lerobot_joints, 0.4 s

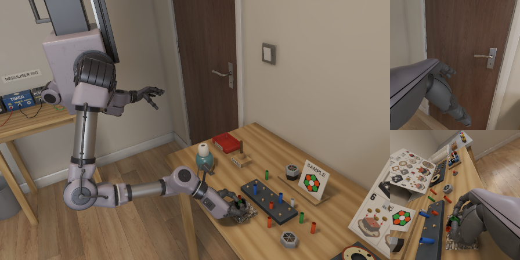R joints -28 22 106 -34 -42 158, 399 -443 48, 87 13 -47, -2 -95 -31, 3, tips 15 33 108, 22 58 110, 5 44 67, -12 41 60, -27 39 55. L joints -57 21 129 -75 -34 142, 288 328 159, 75 -15 -65, -48 -79 -38, 96, tips 15 12 123, 26 -105 124, 5 -106 125, -16 -106 122, -40 -102 103. Torso joints 563. Base. Camera 106 -1078 753, 22 84 -50, 95 -30 -10
{"right_j1.pos": -28.3, "right_j2.pos": 21.7, "right_j3.pos": 106.0, "right_j4.pos": -33.8, "right_j5.pos": -41.8, "right_j6.pos": 157.9, "right_grip.pos": 3, "right_thumb_x.pos": 14.8, "right_thumb_y.pos": 32.8, "right_thumb_z.pos": 108.2, "right_index_x.pos": 21.8, "right_index_y.pos": 57.7, "right_index_z.pos": 109.8, "right_middle_x.pos": 5.0, "right_middle_y.pos": 44.0, "right_middle_z.pos": 67.3, "right_ring_x.pos": -11.5, "right_ring_y.pos": 41.1, "right_ring_z.pos": 60.1, "right_little_x.pos": -27.4, "right_little_y.pos": 39.0, "right_little_z.pos": 54.6, "left_j1.pos": -56.7, "left_j2.pos": 21.3, "left_j3.pos": 129.4, "left_j4.pos": -75.3, "left_j5.pos": -34.4, "left_j6.pos": 142.3, "left_grip.pos": 100, "left_thumb_x.pos": 15.0, "left_thumb_y.pos": 12.0, "left_thumb_z.pos": 123.1, "left_index_x.pos": 25.9, "left_index_y.pos": -105.4, "left_index_z.pos": 124.4, "left_middle_x.pos": 5.0, "left_middle_y.pos": -106.2, "left_middle_z.pos": 125.3, "left_ring_x.pos": -16.1, "left_ring_y.pos": -106.4, "left_ring_z.pos": 121.7, "left_little_x.pos": -39.7, "left_little_y.pos": -102.0, "left_little_z.pos": 103.2, "t1.pos": 563.1, "forward.pos": 0.0, "left.pos": 0.0, "turn_left.pos": 0.0}

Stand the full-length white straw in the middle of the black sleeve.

{"right_j1.pos": -28.3, "right_j2.pos": 21.7, "right_j3.pos": 106.0, "right_j4.pos": -33.8, "right_j5.pos": -41.8, "right_j6.pos": 157.9, "right_grip.pos": 9, "right_thumb_x.pos": 15.3, "right_thumb_y.pos": 30.3, "right_thumb_z.pos": 108.2, "right_index_x.pos": 21.7, "right_index_y.pos": 61.8, "right_index_z.pos": 109.8, "right_middle_x.pos": 5.0, "right_middle_y.pos": 44.0, "right_middle_z.pos": 71.9, "right_ring_x.pos": -11.5, "right_ring_y.pos": 40.0, "right_ring_z.pos": 64.8, "right_little_x.pos": -27.4, "right_little_y.pos": 38.0, "right_little_z.pos": 58.1, "left_j1.pos": -56.7, "left_j2.pos": 21.3, "left_j3.pos": 129.4, "left_j4.pos": -75.2, "left_j5.pos": -34.4, "left_j6.pos": 142.3, "left_grip.pos": 100, "left_thumb_x.pos": 15.0, "left_thumb_y.pos": 11.9, "left_thumb_z.pos": 123.1, "left_index_x.pos": 25.9, "left_index_y.pos": -105.4, "left_index_z.pos": 124.4, "left_middle_x.pos": 5.0, "left_middle_y.pos": -106.2, "left_middle_z.pos": 125.3, "left_ring_x.pos": -16.1, "left_ring_y.pos": -106.4, "left_ring_z.pos": 121.7, "left_little_x.pos": -39.7, "left_little_y.pos": -102.0, "left_little_z.pos": 103.2, "t1.pos": 563.1, "forward.pos": 0.0, "left.pos": -0.1, "turn_left.pos": 0.0}
